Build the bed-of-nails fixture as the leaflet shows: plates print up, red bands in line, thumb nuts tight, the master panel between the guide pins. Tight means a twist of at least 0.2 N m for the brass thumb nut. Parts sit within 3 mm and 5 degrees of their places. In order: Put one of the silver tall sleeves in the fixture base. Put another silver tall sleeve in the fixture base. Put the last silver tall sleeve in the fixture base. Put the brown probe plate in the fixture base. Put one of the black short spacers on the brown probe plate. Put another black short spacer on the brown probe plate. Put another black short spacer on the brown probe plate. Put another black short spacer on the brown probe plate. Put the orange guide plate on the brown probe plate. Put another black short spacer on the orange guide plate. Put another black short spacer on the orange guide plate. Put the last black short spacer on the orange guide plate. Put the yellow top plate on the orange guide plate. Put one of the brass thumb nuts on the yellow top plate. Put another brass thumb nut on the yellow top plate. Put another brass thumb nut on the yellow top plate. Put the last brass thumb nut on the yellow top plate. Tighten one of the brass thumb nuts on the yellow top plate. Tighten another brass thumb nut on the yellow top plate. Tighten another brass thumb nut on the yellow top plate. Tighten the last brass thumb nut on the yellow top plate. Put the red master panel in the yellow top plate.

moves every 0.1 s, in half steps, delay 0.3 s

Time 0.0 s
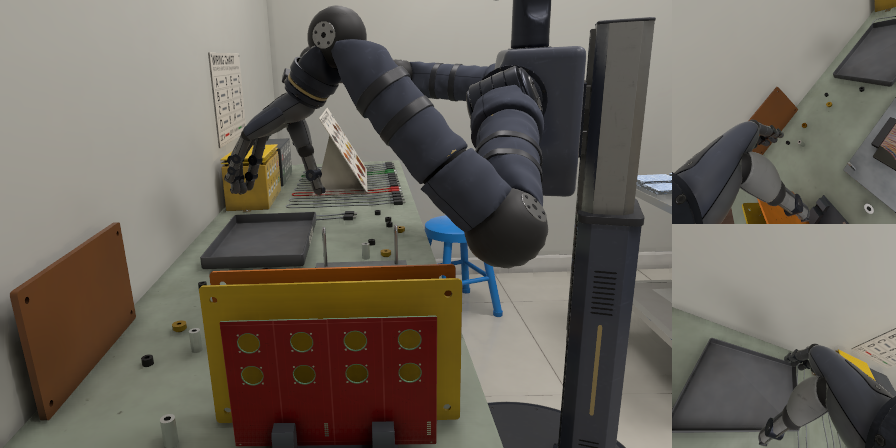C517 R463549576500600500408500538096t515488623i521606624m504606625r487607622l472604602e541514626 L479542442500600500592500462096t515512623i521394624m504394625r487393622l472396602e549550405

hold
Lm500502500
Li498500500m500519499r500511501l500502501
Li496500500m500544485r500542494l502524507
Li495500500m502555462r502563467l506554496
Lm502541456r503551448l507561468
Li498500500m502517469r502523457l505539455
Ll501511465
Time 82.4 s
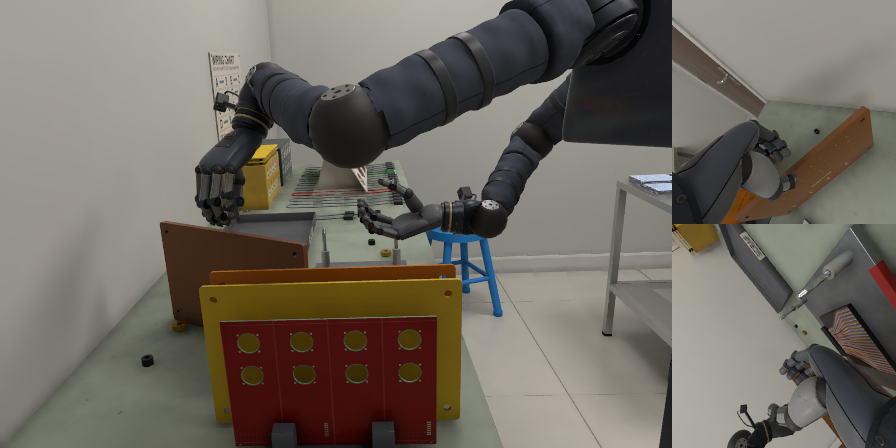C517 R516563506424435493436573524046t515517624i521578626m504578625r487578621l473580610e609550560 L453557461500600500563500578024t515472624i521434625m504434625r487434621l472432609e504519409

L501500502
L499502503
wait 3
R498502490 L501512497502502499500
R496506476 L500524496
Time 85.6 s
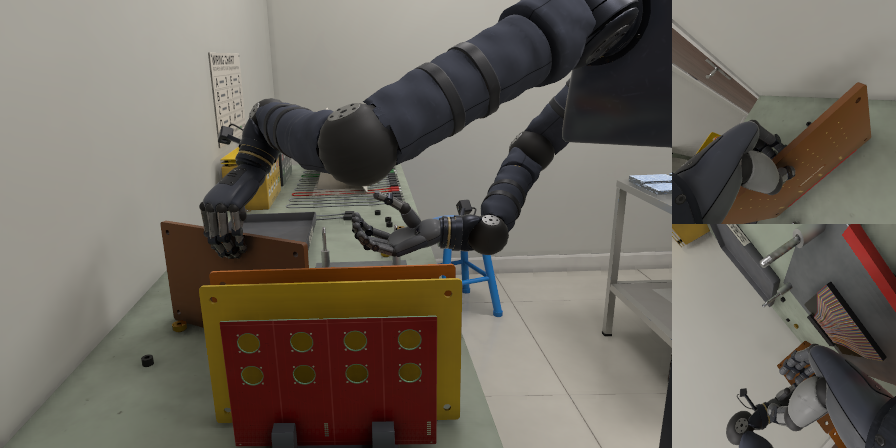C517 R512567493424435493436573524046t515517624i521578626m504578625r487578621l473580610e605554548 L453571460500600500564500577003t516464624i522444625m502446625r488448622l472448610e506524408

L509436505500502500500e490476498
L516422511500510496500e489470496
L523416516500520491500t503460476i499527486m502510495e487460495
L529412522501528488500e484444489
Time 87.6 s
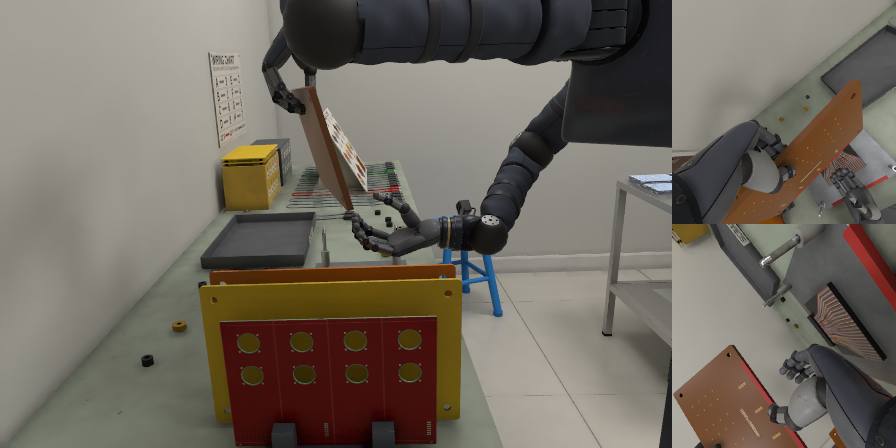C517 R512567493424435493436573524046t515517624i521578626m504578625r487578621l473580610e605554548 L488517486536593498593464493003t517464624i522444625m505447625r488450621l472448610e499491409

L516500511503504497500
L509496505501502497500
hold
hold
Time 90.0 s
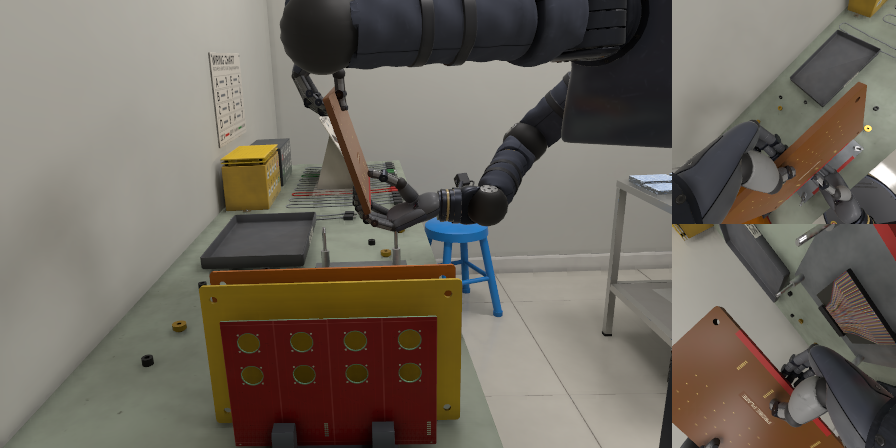C517 R512555494422438492438575523027t515524624i521565626m504567625r487567621l472574610e604550554 L499520493543590499588458478004t516464624i522444625m504447625r488450621l472448610e498492412

Rt500504500i500494500m500495500r500495500l500495500
Rt499499500i500498499m500495500r500495500l500494500
Rm500495500r500495500l500494500
Rm500495500r500495500l500494500
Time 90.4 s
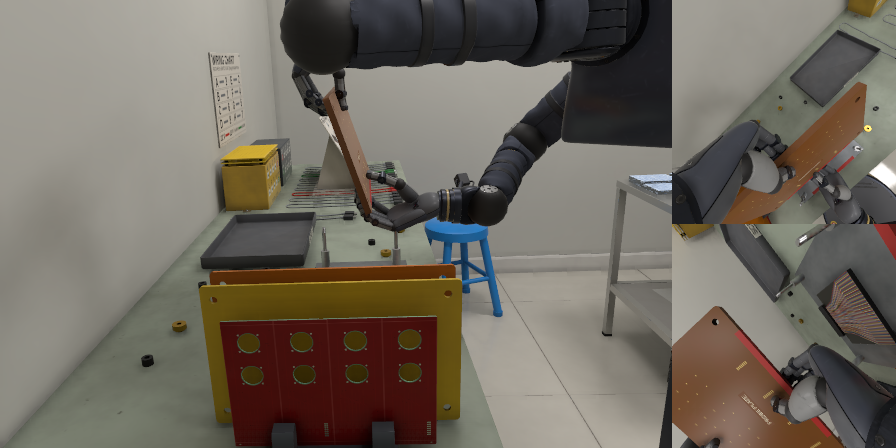C517 R512555494422438492438575523016t516529624i521558626m504561625r487561622l472569610e604550554 L499520493543590499588458478004t516464624i522444625m504447625r488450621l472448610e498492412

Rm500495500r500495500l500494500
Rt501510498i500496499m500499499r500496500l500491500 L502494499500500500500
R504500500501500497500t503528490i499487495m500495496 L500496500501500502500
R508504499499502494500t505541480i499480490m501491494r501494497 L500500500502500504500t498459477r500504498
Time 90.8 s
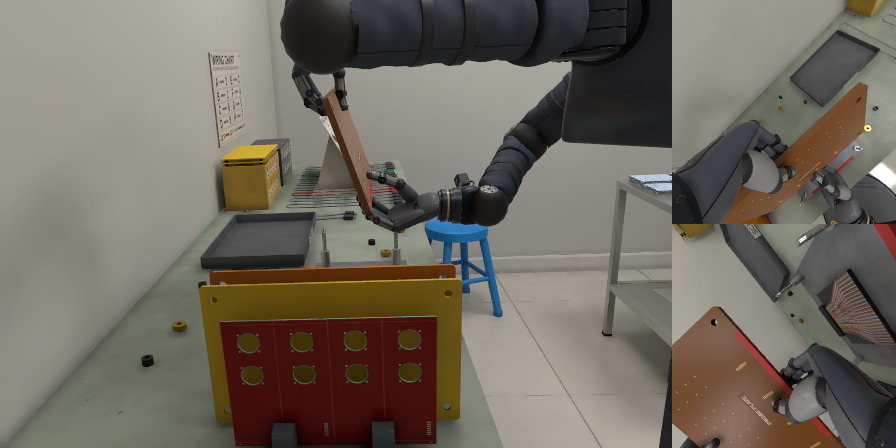C517 R512555494422438492438575523013t515528625i521557625m504555625r487555622l472561610e604550554 L499520493543590498588458478004t516464624i522444625m504447625r488449621l472448610e498492412

R511508500500502489500t505542478i499477489m501489494r502492496 L497508499503500501500
R516512497501502482500i499477489m501488494r502491496 L493514499502500495500
R519516498501502478500l501499499 L490522498504500489500
R522518499499502474500r501492496 L488528499503500488500
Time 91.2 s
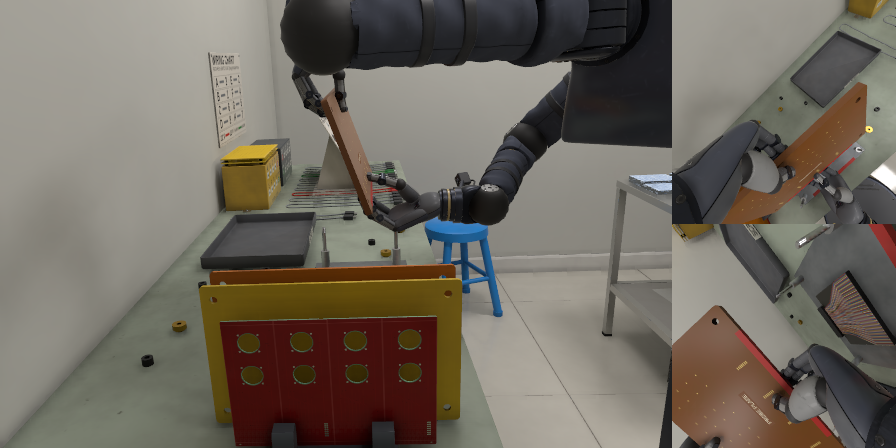C517 R512556494421440492440576524007t515532624i520555625m504554625r487553622l472553610e604550554 L499521494541591499589460478004t516464624i522444625m504446625r488449621l472448610e498492412

R522516499499504474500m499488493r501491496 L489530500502500486500
R521514497501504473500 L489530500502500486500t499460477i497529484
R519514498500502471500 L489530500503500488500
R519514498499502472500 L489532500503500488500r501507497l501501499
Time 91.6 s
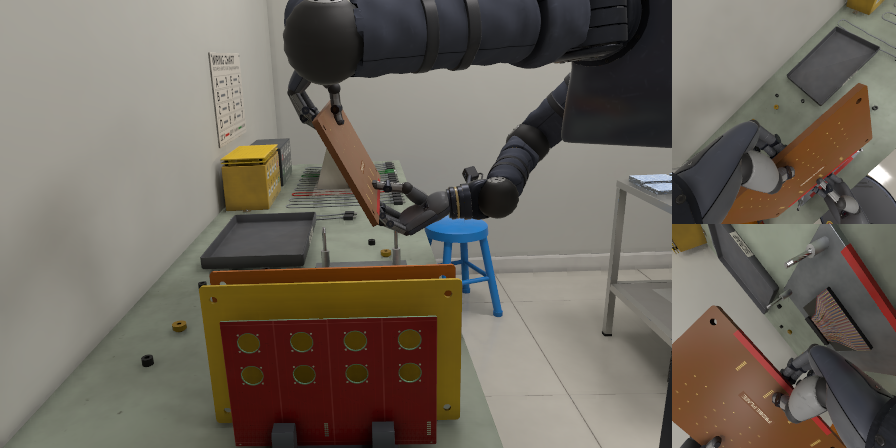C517 R516560494412452493452584525006t516533623i521555625m506553625r488553622l473552609e606551555 L497527493547588500586454477004t515463624i522444626m504446626r487448622l472448610e499495409

R519514498499502474500 L488532499503500488500
R519512498501502473500 L490534498503498488500
R517510499500502471500 L491534500503498488500
R516510497500502471500 L491534500503498488500
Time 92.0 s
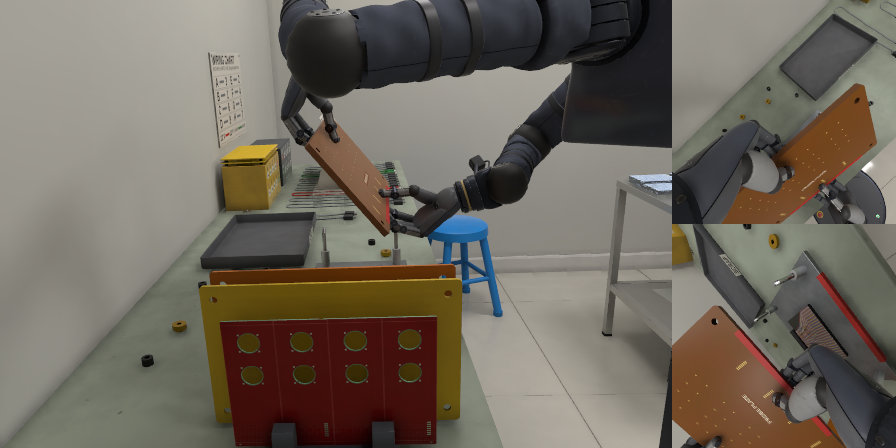C517 R519564493405470495470592526006t516533623i521555625m502553625r487553622l473551609e607551556 L495535494556583502581446476003t515463624i521444626m504446626r487448622l472448610e499499408

R514510498501502473500 L491534500501498488500t499462478i498530483m501511494l501502499
R514508498501502473500 L493536499501498488500
R514508498501504473500 L494536501503498488500
R514508498503502472500i498476488r501492496 L494538501503498488500
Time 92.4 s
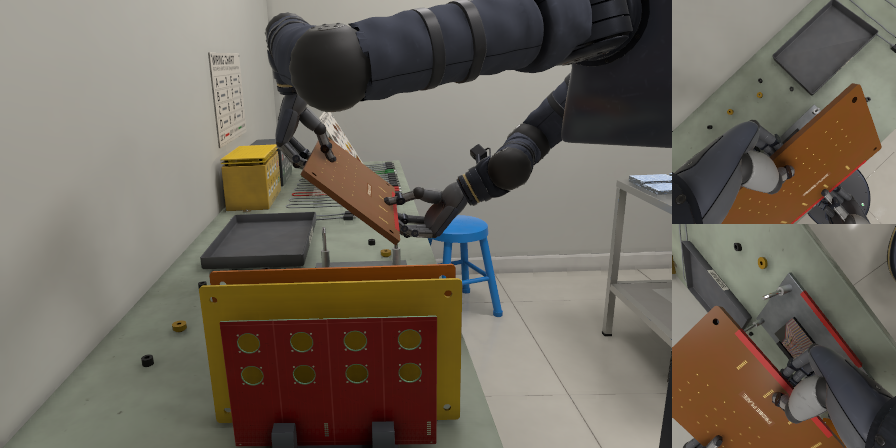C517 R522568493401490496489596526006t516533623i521555625m502553625r488552622l473551609e606551555 L493544494565576503575438476003t515463624i521443626m504445626r487447622l472447609e500503408

R513508499502502471500 L494538501501498488500t499463479i499532482r502508497e502512504
R511506500500502471500 L494538501501498488500e501510506
R510506498501502473500 L496538500501498488500e501512506
R510506498503502472500 L497540499502496490500
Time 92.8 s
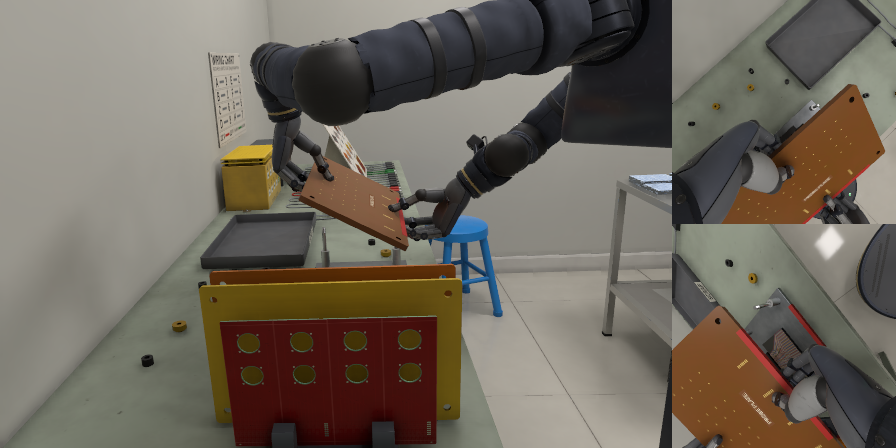C517 R525571493400509497508596528006t516533623i521555625m503552624r488551622l473551609e604550554 L492553494572569505568431475003t515462624i520443626m504445626r487447622l472447609e501507408

R508504499503502472500t503539480 L497540499500496491500
R507504497500502471500 L497542499500496491500
R505504498500502471500 L497542499500498491500
R504504500503502472500 L500542500501498493500
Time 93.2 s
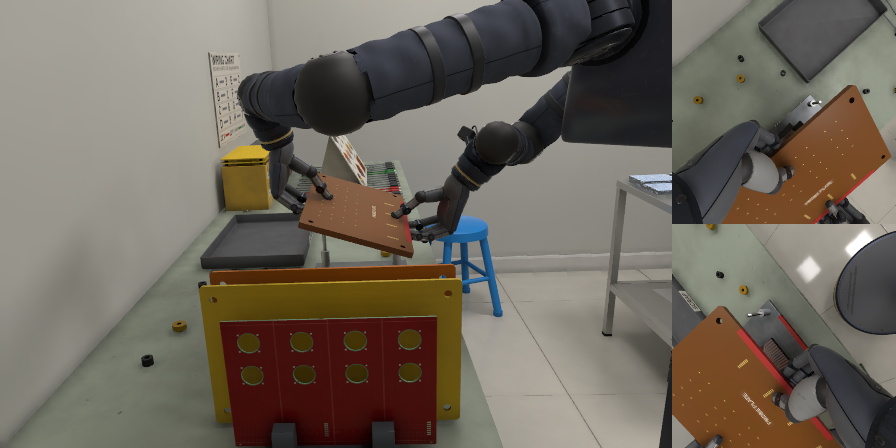C517 R527574493404528499527592528006t516533623i521556625m502553625r487551622l473551609e601549551 L491562494580560506560424475004t515463624i520443626m504445626r487447622l472446609e501510410

R504502498502500475500e474478490 L500538500501496497500
R502500499502500479500t502539480i498474487r502491495e469470499 L502530499501496502500
R502498499502502484500 L502520499501496506500i499530483m501509495
R502496499501502488500 L502512499501496513500
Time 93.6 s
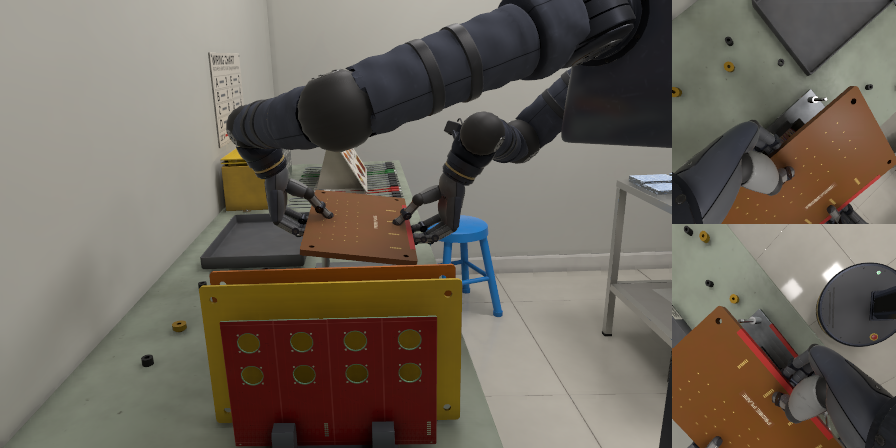C517 R528576493411547500544585529006t516533623i521556625m502553625r487552622l473552609e598548548 L491572494586550507550417475004t514464624i520443625m504446626r487448622l472446610e501515414

R502494499501500493500
L504502500
hold
hold
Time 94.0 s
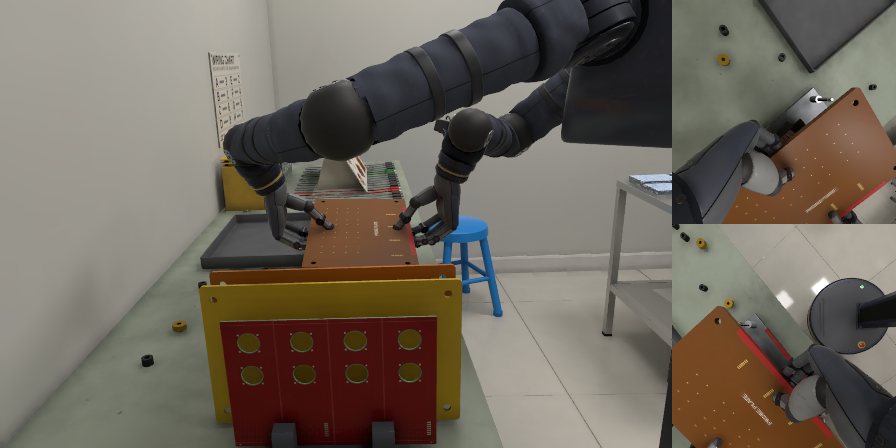C517 R528578493417555501553579530006t516534623i521557625m502553625r487553622l473552609e594544547 L491577494587548510549416475005t514465624i520444625m505446626r487448622l471445610e502517414

R500498500496500495500t502537481i498473486m503486492e495492504 L500508500493498510500
R500504500491502495500e496490511 L500514500489500509500
R498506501489502494500 L502518504489500509500t501459479m500508496l503505498
R499506503489502494500e499492512 L502518504489500509500
